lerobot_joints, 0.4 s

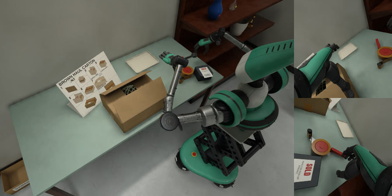R joints 69 49 -44 93 78 -76 -11, 584 -206 172, 1 0 -100, 72 70 1, 51, tips 15 14 124, 21 80 125, 4 80 125, -13 80 121, -28 83 109. L joints 79 69 -41 125 73 -76 43, 499 204 306, 19 -17 -97, -96 16 -21, 96, tips 14 36 107, 21 -130 107, 4 -130 108, -13 -131 104, -30 -124 84. Torso joints 216. Base. Camera -121 836 1104, 49 -35 -80, -57 -82 1
{"right_j1.pos": 69.3, "right_j2.pos": 49.4, "right_j3.pos": -43.6, "right_j4.pos": 93.5, "right_j5.pos": 78.1, "right_j6.pos": -76.2, "right_j7.pos": -11.2, "right_grip.pos": 53, "right_thumb_x.pos": 14.6, "right_thumb_y.pos": 13.7, "right_thumb_z.pos": 124.0, "right_index_x.pos": 21.1, "right_index_y.pos": 79.9, "right_index_z.pos": 125.1, "right_middle_x.pos": 4.0, "right_middle_y.pos": 79.9, "right_middle_z.pos": 125.1, "right_ring_x.pos": -12.7, "right_ring_y.pos": 80.3, "right_ring_z.pos": 121.3, "right_little_x.pos": -27.5, "right_little_y.pos": 82.6, "right_little_z.pos": 109.4, "left_j1.pos": 78.6, "left_j2.pos": 69.3, "left_j3.pos": -41.4, "left_j4.pos": 124.7, "left_j5.pos": 72.9, "left_j6.pos": -76.5, "left_j7.pos": 43.5, "left_grip.pos": 100, "left_thumb_x.pos": 14.3, "left_thumb_y.pos": 36.0, "left_thumb_z.pos": 106.6, "left_index_x.pos": 21.4, "left_index_y.pos": -130.1, "left_index_z.pos": 106.9, "left_middle_x.pos": 4.1, "left_middle_y.pos": -130.2, "left_middle_z.pos": 107.8, "left_ring_x.pos": -12.6, "left_ring_y.pos": -130.5, "left_ring_z.pos": 104.1, "left_little_x.pos": -30.4, "left_little_y.pos": -124.2, "left_little_z.pos": 84.4, "t1.pos": 216.2, "forward.pos": 0.0, "left.pos": 0.0, "turn_left.pos": 0.0}

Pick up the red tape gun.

{"right_j1.pos": 72.8, "right_j2.pos": 30.8, "right_j3.pos": -48.4, "right_j4.pos": 69.4, "right_j5.pos": 83.8, "right_j6.pos": -77.7, "right_j7.pos": -43.7, "right_grip.pos": 54, "right_thumb_x.pos": 14.8, "right_thumb_y.pos": 14.1, "right_thumb_z.pos": 124.0, "right_index_x.pos": 21.1, "right_index_y.pos": 79.8, "right_index_z.pos": 125.1, "right_middle_x.pos": 4.0, "right_middle_y.pos": 79.7, "right_middle_z.pos": 125.1, "right_ring_x.pos": -12.7, "right_ring_y.pos": 80.5, "right_ring_z.pos": 121.3, "right_little_x.pos": -27.5, "right_little_y.pos": 82.0, "right_little_z.pos": 109.4, "left_j1.pos": 78.5, "left_j2.pos": 69.4, "left_j3.pos": -41.4, "left_j4.pos": 124.7, "left_j5.pos": 73.0, "left_j6.pos": -76.3, "left_j7.pos": 43.5, "left_grip.pos": 100, "left_thumb_x.pos": 14.5, "left_thumb_y.pos": 36.1, "left_thumb_z.pos": 106.6, "left_index_x.pos": 21.3, "left_index_y.pos": -130.3, "left_index_z.pos": 107.0, "left_middle_x.pos": 4.0, "left_middle_y.pos": -129.7, "left_middle_z.pos": 108.6, "left_ring_x.pos": -12.5, "left_ring_y.pos": -130.7, "left_ring_z.pos": 104.5, "left_little_x.pos": -30.4, "left_little_y.pos": -124.7, "left_little_z.pos": 83.4, "t1.pos": 216.2, "forward.pos": 0.0, "left.pos": -0.1, "turn_left.pos": 0.0}
